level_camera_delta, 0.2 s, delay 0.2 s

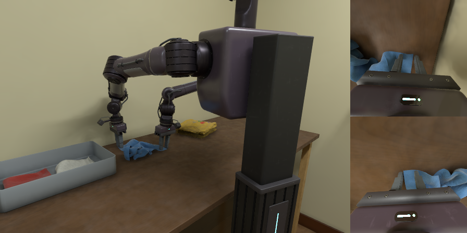R -51 456 1136, -8 100 2, -66 -4 -75, 31. L -289 455 1154, 8 100 0, -59 4 81, 31. Base. Camera 1271, 0 25 97, 100 -2 0

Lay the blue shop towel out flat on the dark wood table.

R501502500 L501502500 B500500500
